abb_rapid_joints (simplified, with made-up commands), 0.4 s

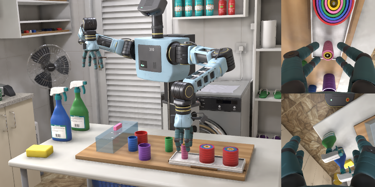R joints 113 52 -83 118 114 -105 -20, 373 -170 1168, 0 0 -100, 0 100 0, 112, tips 19 -66 131, 19 66 131, -19 66 131, -19 -66 131. L joints 91 86 -107 83 -88 75 32, 405 556 914, -2 1 -100, 82 58 -1, 36, tips 19 26 131, 19 -26 131, -19 -25 131, -19 26 131. Torso joints 735. Base. Camera 1339 1514 1414, -59 -78 -21, -79 61 -4
T_ROB_R: MoveAbsJ [112.6,52.1,-83.1,117.6,114.4,-104.8,-20.4], v10, fine, tool0;
T_ROB_R: g_MoveTo 111.7;
T_ROB_R: Set_thumb [18.6,-65.9,131.1];
T_ROB_R: Set_index [18.6,65.7,131.2];
T_ROB_R: Set_middle [-18.6,65.7,131.2];
T_ROB_R: Set_ring [-18.6,-65.7,131.2];
T_ROB_L: MoveAbsJ [91.3,86.1,-107.1,82.9,-88.4,75.3,31.8], v10, fine, tool0;
T_ROB_L: g_MoveTo 36.2;
T_ROB_L: Set_thumb [18.6,26.3,131.2];
T_ROB_L: Set_index [18.6,-26.1,131.4];
T_ROB_L: Set_middle [-18.6,-25.5,131.0];
T_ROB_L: Set_ring [-18.6,26.2,131.4];
Set_torso [735.4];
Set_base [0.0,0.0,0.0];

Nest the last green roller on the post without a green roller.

T_ROB_L: MoveAbsJ [93.6,87.5,-104.7,84.6,-89.3,79.9,32.1], v40, fine, tool0;
T_ROB_L: g_MoveTo 37.4;
T_ROB_L: Set_thumb [18.6,26.8,131.2];
T_ROB_L: Set_index [18.6,-27.2,131.4];
T_ROB_L: Set_middle [-18.6,-25.9,130.9];
T_ROB_L: Set_ring [-18.6,26.2,131.0];
